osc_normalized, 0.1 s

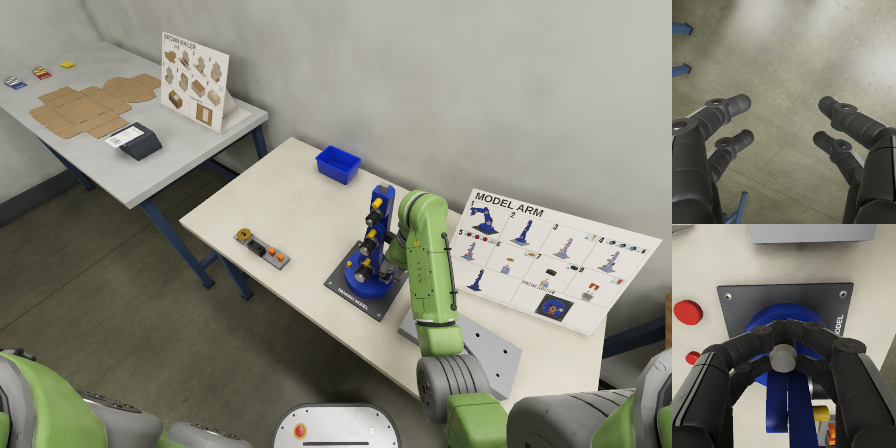R 477 -159 121, 4 6 -100, -81 58 0, 0, tips 18 -3 145, 18 5 146, -18 17 145, -18 -18 145. L 185 604 202, 0 -1 -100, -100 0 0, 58, tips 18 37 146, 18 -37 147, -18 -37 147, -18 37 147. Base. Head 0 52. Camera 107 1 800, 61 0 -79, -1 -100 0

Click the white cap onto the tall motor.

[-0.005, 0.002, -0.018, 0.000, 0.000, 0.000, 1.00, 0.000, 0.000, 0.000, 0.000, 0.000, 0.000, 0.000, 0.000, 0.006, 0.000, 0.000, 0.000, 0.000, 0.000, 0.000, 0.000, 0.000, 0.000, 0.08, 0.000, 0.000, 0.000, 0.000, 0.000, 0.000, 0.000, 0.000, 0.000, 0.000, 0.000, 0.000, 0.000, 0.000, 0.000, 0.000, 0.000]
